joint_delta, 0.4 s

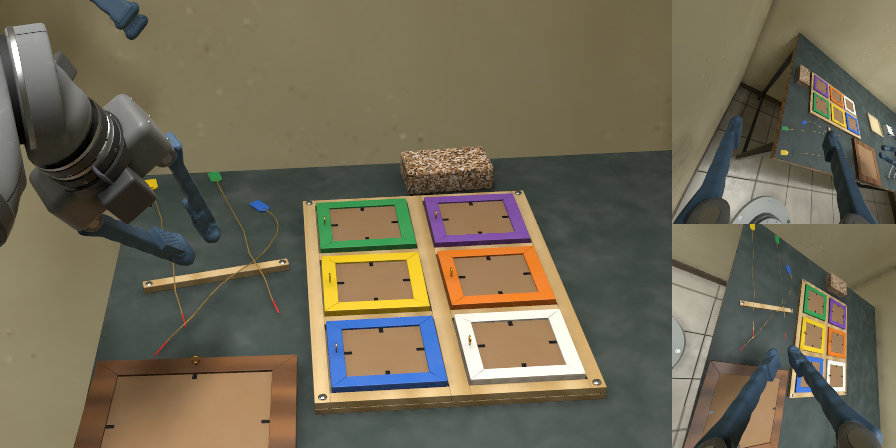R joints 37 40 -41 122 75 -93 -17, 546 -117 929, 50 39 -77, 82 6 56, 13. L joints 9 49 4 115 -135 80 -4, 568 344 970, 66 -42 -62, -17 -89 42, 124. Camera 426 -956 1413, 25 83 -49, 95 -30 -3

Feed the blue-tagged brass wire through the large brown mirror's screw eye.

R486446502458485508657500 L500500500500501500500500
